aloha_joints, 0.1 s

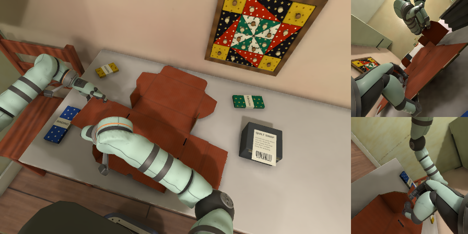R joints 54 15 -55 112 70 -86 18, 355 124 95, 21 8 -97, 0 100 8, 0, tips 15 32 90, 16 43 92, 5 38 53. L joints 33 39 -9 72 133 -100 -49, 504 237 41, 4 -43 -90, -8 90 -44, 29, tips 13 -11 90, 13 -68 91, 5 -37 62. Torso joints 255. Base. Camera 189 -165 659, 52 16 -84, 39 -92 6
[0.579, 0.683, -0.153, 1.265, 2.328, -1.750, -0.852, 0.36, 0.013, -0.011, 0.090, 0.013, -0.068, 0.091, 0.005, -0.037, 0.062, 0.942, 0.264, -0.951, 1.955, 1.220, -1.500, 0.320, 0.00, 0.015, 0.032, 0.090, 0.016, 0.043, 0.092, 0.005, 0.038, 0.053, 0.255, 0.000, 0.000, 0.000]

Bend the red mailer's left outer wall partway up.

[0.587, 0.695, -0.170, 1.316, 2.300, -1.731, -0.803, 0.36, 0.013, -0.011, 0.090, 0.013, -0.067, 0.091, 0.005, -0.037, 0.062, 0.936, 0.252, -0.989, 1.924, 1.200, -1.504, 0.309, 0.00, 0.019, 0.053, 0.076, 0.021, 0.024, 0.075, 0.005, 0.038, 0.052, 0.255, 0.000, 0.000, 0.000]
